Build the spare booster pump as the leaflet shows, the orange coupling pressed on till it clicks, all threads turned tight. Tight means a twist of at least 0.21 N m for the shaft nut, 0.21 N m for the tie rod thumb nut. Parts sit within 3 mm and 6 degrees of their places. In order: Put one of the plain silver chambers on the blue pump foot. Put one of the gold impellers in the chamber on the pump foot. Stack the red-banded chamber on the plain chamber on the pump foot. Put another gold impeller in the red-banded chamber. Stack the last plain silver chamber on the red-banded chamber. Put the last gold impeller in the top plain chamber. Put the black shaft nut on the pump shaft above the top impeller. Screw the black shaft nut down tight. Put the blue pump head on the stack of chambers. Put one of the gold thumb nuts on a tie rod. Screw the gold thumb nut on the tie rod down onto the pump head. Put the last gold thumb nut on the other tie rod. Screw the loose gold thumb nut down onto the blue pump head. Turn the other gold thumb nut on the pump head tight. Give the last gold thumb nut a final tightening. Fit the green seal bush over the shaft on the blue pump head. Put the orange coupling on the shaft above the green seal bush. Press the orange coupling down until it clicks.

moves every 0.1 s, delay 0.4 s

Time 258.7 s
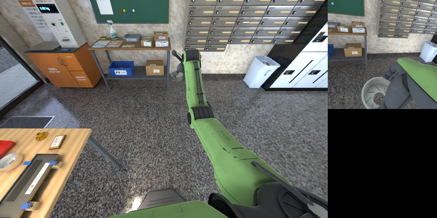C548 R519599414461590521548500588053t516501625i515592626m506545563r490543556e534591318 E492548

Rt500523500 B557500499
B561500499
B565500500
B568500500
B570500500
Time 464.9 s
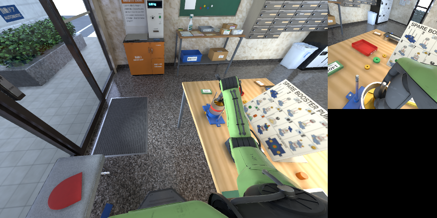C548 R591625381487595529596505527014t515526624i515565625m507545563r490543556e576610293 E492548

Rt500504499i500497499
Rt500499500i500501500
Rt500498500i500502500
hold
Rt500499500
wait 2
R500500500501500500500
R500500500503500499500
R500499499505501499500
R499499498507501499500
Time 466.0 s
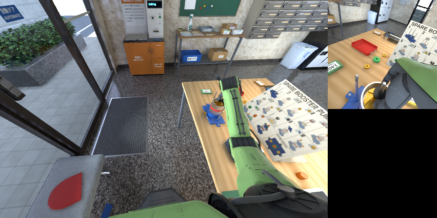C548 R591625381487595528596506527018t515523624i516567625m507545563r490543556e576610293 E492548

R499500498508501499500
R499500498507501500500i500501500m500499502r500499502
R499499499505500500500
hold
R499500500501500500500m500500502r500500501
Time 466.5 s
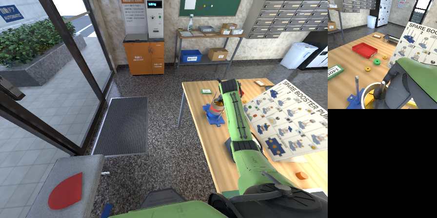C548 R591625381488592538597502526018t515523624i516567625m507545563r490543556e578613289 E492548

Ri500501500m500500505r500499504
R500500500m500500506r500499505
hold
Rm500500503r500500503
Ri500501500m499500503r500500503
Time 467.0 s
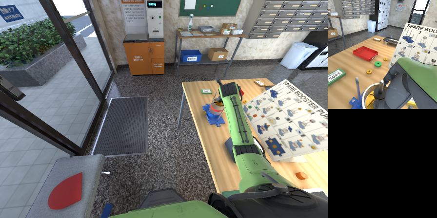C548 R590625381488590542597500526018t515523624i516569625m507544566r490541559e579614287 E492548

R501499500
hold
Rm500500501
Rm500500501
hold
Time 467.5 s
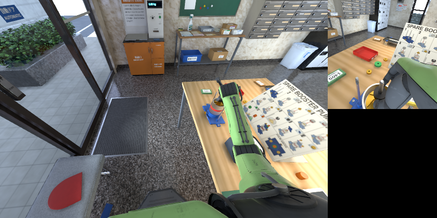C548 R591625381489590542597500526019t515523624i516570625m506544573r490541565e579614287 E492548

R498500504500498500500
R496501511500496500500
R489501511500494500500
R479500504500493500500
R481499495
R496500491501502500500i499498500m500499501
R505501485500506500500i500491499
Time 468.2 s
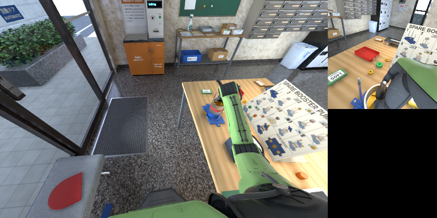C548 R589625384487590542596500529019t515523624i516571625m506544574r490541565e577613289 E492548

R503500478499505500500i499488499
R512500480499507500500i499485499
R532499493500512500500i500480498
R532500507499510500500i501488498
R510501514499500500500i500501500
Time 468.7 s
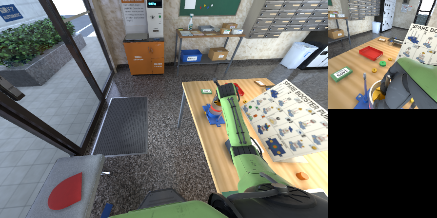C549 R587625379487590543596500529025t515523624i516582626m506544574r490541565e579615283 E492548

R495500517500494500500i500505501
R497501520501494500500t508504501
R489502517501493500500t512507501i500503501
R469502506500489500500t513514500
R470500492500492500500t506510499
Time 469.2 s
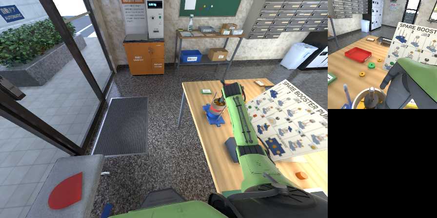C548 R595625380491590542598500521020t507519624i515566625m506543574r490541565e580612288 E492548

R486499486501500500500t499501500m500498500
R499499484500505499500t497498500m500498500
R501499479499505499500i499491498m500499500
R514500480499508500500i499486498
R534499491500512500500t499499500i499480497
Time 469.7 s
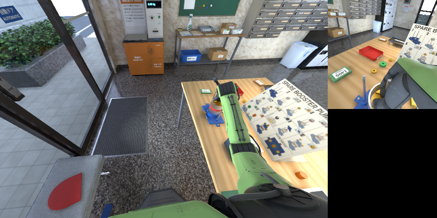C548 R584625383485590542594501534019t519526624i516577627m506545575r490541565e574615288 E492548

R532499505500510500500i500487498
R509500514500500500500i500499500
R495501518500494500500t502502500i500504501
R497501520500494500500t509504500
R489502516500493500500t513507501
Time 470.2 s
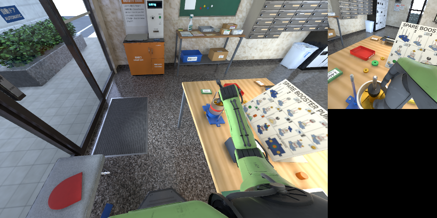C548 R595625378492590543598500519017t515523624i515567624m506543574r490541565e582613286 E492548

R469502506500490500500t514514500
R469501493501492500500t507511499
R486499486501499500500t499502499m500499500
R500499483500505499500t496498500m500498499
R501500480499506500500i499490499
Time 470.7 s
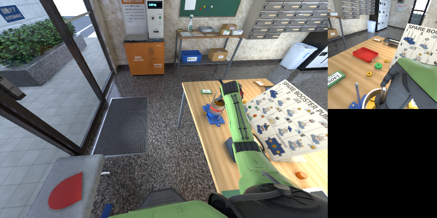C549 R591625385487590541596500529021t516521625i515570625m506543574r490541565e577613289 E492548

R513500481499508500500i499485498
R533499492500512500500t499499500i500480498
R532499505500509500500
R509501514499500500500i500500501
R495501518500494500500i500504501
